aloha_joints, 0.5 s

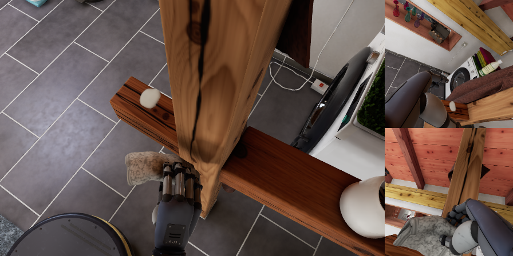R joints -46 52 23 130 -139 -14 -149, 434 -300 105, 75 52 -42, 53 -8 85, 24, tips 16 27 124, 22 66 125, 5 67 125, -12 65 122, -28 63 109. L joints 58 42 -24 112 78 -74 89, 544 105 297, -2 -93 -38, -96 -8 26, 96, tips 15 12 123, 21 -106 124, 4 -106 125, -13 -107 122, -28 -104 102. Torso joints 666. Camera 328 -416 676, 35 19 -92, 48 -88 0
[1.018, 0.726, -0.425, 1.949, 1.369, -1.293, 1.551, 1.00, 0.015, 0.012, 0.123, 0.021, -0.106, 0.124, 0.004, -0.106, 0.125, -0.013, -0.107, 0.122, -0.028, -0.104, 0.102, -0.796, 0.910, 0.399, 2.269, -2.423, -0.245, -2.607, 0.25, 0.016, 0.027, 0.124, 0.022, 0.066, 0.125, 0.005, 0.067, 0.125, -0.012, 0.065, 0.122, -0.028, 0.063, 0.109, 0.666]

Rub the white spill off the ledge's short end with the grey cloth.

[1.017, 0.726, -0.424, 1.948, 1.370, -1.293, 1.549, 1.00, 0.015, 0.012, 0.123, 0.021, -0.106, 0.124, 0.004, -0.106, 0.125, -0.013, -0.107, 0.122, -0.028, -0.104, 0.102, -0.245, 0.817, -0.021, 2.311, -2.495, 0.160, -2.722, 0.10, 0.016, 0.065, 0.108, 0.020, 0.043, 0.116, 0.005, 0.053, 0.120, -0.011, 0.058, 0.120, -0.028, 0.063, 0.109, 0.666]
